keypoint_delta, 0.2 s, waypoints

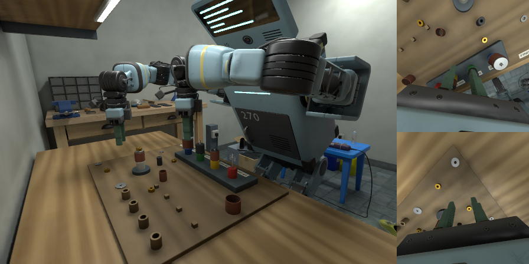R -288 208 705, -1 100 1, -13 -2 99, 38. L -36 175 632, 1 100 0, 18 0 98, 33. Base. Camera 308, -1 25 97, 100 3 0

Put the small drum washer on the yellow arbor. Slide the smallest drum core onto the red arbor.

R423520491499499498500500498 L419515531497500503497501503 B500500500
